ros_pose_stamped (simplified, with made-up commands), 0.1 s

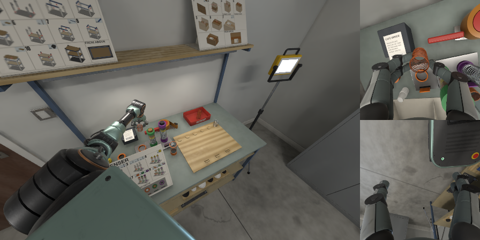R 72 -277 642, 14 -4 -99, 5 100 -4, 126, tips 0 -75 146, 12 74 147, -12 74 147. L 462 671 1033, 5 30 -95, 71 -68 -18, 32, tips 0 25 145, 12 -24 146, -12 -25 147. Base. Head 35 43. Camera 112 53 1700, 60 42 -68, 57 -82 0
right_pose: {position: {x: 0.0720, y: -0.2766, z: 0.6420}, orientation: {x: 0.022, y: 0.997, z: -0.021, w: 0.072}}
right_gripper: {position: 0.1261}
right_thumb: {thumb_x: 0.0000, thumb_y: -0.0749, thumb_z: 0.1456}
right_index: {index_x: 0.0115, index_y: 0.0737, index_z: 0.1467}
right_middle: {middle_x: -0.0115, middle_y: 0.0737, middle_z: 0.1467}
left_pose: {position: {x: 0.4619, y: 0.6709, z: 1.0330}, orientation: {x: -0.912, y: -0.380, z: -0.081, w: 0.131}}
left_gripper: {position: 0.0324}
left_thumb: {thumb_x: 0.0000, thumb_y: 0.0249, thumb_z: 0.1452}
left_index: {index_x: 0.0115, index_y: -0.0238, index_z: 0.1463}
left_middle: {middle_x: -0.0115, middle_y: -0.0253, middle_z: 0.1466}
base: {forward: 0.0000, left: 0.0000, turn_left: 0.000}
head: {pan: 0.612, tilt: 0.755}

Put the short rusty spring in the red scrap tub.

right_pose: {position: {x: 0.0741, y: -0.2775, z: 0.6413}, orientation: {x: 0.022, y: 0.997, z: -0.020, w: 0.070}}
right_index: {index_x: 0.0115, index_y: 0.0736, index_z: 0.1468}
left_pose: {position: {x: 0.4655, y: 0.6697, z: 1.0322}, orientation: {x: -0.912, y: -0.380, z: -0.080, w: 0.133}}
left_gripper: {position: 0.0175}
left_thumb: {thumb_x: 0.0000, thumb_y: 0.0119, thumb_z: 0.1406}
left_index: {index_x: 0.0115, index_y: -0.0135, index_z: 0.1436}
left_middle: {middle_x: -0.0115, middle_y: -0.0135, middle_z: 0.1436}
base: {forward: 0.0479, left: -0.0229, turn_left: -0.018}
head: {pan: 0.610, tilt: 0.755}
